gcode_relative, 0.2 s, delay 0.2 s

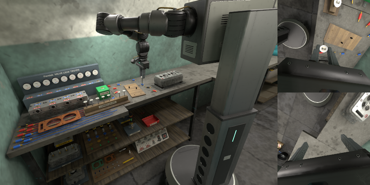R 450 -260 1103, 0 0 -100, 48 88 0, 110. L 346 354 982, 11 3 -99, 96 25 11, 26. Base. Camera -598 597 1341, 87 -19 -45, -24 -97 -6

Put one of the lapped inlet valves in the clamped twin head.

T2 G91 G1 X24.3 Y-39.8 Z4.0 A0.5 B-1.0 C0.0 S0.3
